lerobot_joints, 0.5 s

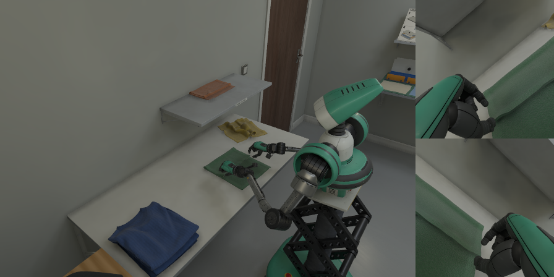R joints 18 30 -39 111 -21 -53 56, 551 -113 46, 51 0 -86, 86 3 51, 11, tips 15 28 124, 15 66 125, 6 43 74, -10 40 66, -22 39 59. L joints 16 31 -28 107 -3 -39 38, 577 147 47, 51 -9 -86, -84 15 -51, 11, tips 15 -28 124, 15 -66 125, 7 -43 74, -10 -40 66, -21 -39 60. Torso joints 261. Base. Camera -269 1285 1170, 55 -64 -53, -77 -64 -2
{"right_j1.pos": 17.7, "right_j2.pos": 29.5, "right_j3.pos": -38.6, "right_j4.pos": 111.4, "right_j5.pos": -21.1, "right_j6.pos": -53.2, "right_j7.pos": 56.1, "right_grip.pos": 11, "right_thumb_x.pos": 14.9, "right_thumb_y.pos": 28.4, "right_thumb_z.pos": 124.5, "right_index_x.pos": 15.2, "right_index_y.pos": 65.5, "right_index_z.pos": 125.3, "right_middle_x.pos": 6.4, "right_middle_y.pos": 43.2, "right_middle_z.pos": 73.9, "right_ring_x.pos": -9.9, "right_ring_y.pos": 40.3, "right_ring_z.pos": 65.9, "right_little_x.pos": -21.7, "right_little_y.pos": 38.9, "right_little_z.pos": 59.2, "left_j1.pos": 15.9, "left_j2.pos": 31.4, "left_j3.pos": -28.2, "left_j4.pos": 107.2, "left_j5.pos": -2.9, "left_j6.pos": -38.6, "left_j7.pos": 38.3, "left_grip.pos": 12, "left_thumb_x.pos": 14.9, "left_thumb_y.pos": -28.3, "left_thumb_z.pos": 124.3, "left_index_x.pos": 15.3, "left_index_y.pos": -65.8, "left_index_z.pos": 125.3, "left_middle_x.pos": 6.6, "left_middle_y.pos": -43.1, "left_middle_z.pos": 73.7, "left_ring_x.pos": -9.8, "left_ring_y.pos": -39.9, "left_ring_z.pos": 65.8, "left_little_x.pos": -21.4, "left_little_y.pos": -39.4, "left_little_z.pos": 59.7, "t1.pos": 261.2, "forward.pos": 0.0, "left.pos": 0.0, "turn_left.pos": 0.0}

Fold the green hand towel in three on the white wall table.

{"right_j1.pos": 18.5, "right_j2.pos": 31.1, "right_j3.pos": -39.2, "right_j4.pos": 114.5, "right_j5.pos": -16.8, "right_j6.pos": -57.6, "right_j7.pos": 54.4, "right_grip.pos": 12, "right_thumb_x.pos": 14.9, "right_thumb_y.pos": 28.5, "right_thumb_z.pos": 124.5, "right_index_x.pos": 15.1, "right_index_y.pos": 65.3, "right_index_z.pos": 125.3, "right_middle_x.pos": 6.3, "right_middle_y.pos": 44.0, "right_middle_z.pos": 73.1, "right_ring_x.pos": -9.9, "right_ring_y.pos": 40.3, "right_ring_z.pos": 65.6, "right_little_x.pos": -21.1, "right_little_y.pos": 38.9, "right_little_z.pos": 58.8, "left_j1.pos": 16.1, "left_j2.pos": 33.5, "left_j3.pos": -28.6, "left_j4.pos": 110.9, "left_j5.pos": 0.9, "left_j6.pos": -44.0, "left_j7.pos": 37.3, "left_grip.pos": 12, "left_thumb_x.pos": 15.1, "left_thumb_y.pos": -27.7, "left_thumb_z.pos": 124.7, "left_index_x.pos": 15.2, "left_index_y.pos": -65.4, "left_index_z.pos": 125.2, "left_middle_x.pos": 6.6, "left_middle_y.pos": -43.1, "left_middle_z.pos": 73.3, "left_ring_x.pos": -9.8, "left_ring_y.pos": -39.8, "left_ring_z.pos": 65.8, "left_little_x.pos": -21.0, "left_little_y.pos": -39.6, "left_little_z.pos": 58.9, "t1.pos": 261.1, "forward.pos": -0.2, "left.pos": 0.0, "turn_left.pos": 0.0}
